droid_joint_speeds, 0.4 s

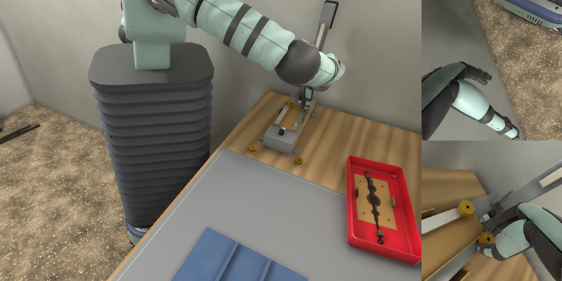R joints 58 48 -75 82 104 -43 -23, 496 -135 841, 0 -2 -100, 36 93 -2, 17, tips 14 24 104, 20 54 105, 5 55 105. L joints -29 10 0 51 0 -31 0, -103 383 500, -68 30 -67, -70 0 71, 81, tips 13 10 103, 18 -89 104, 3 -89 105. Torso joints 309. Base. Camera -3 -906 1366, 15 75 -64, 98 -17 3

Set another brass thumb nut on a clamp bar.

[-0.49, -0.10, 0.49, 0.59, -2.18, -0.74, 3.36, 0.97, 0.000, 0.004, -0.003, 0.000, 0.000, 0.000, 0.001, -0.002, -0.002, 0.01, 0.00, 0.00, -0.02, -0.01, 0.02, 0.00, 0.00, 0.000, 0.000, 0.000, 0.000, 0.000, 0.000, 0.000, 0.000, 0.000, 0.001, 0.000, 0.000, 0.000]
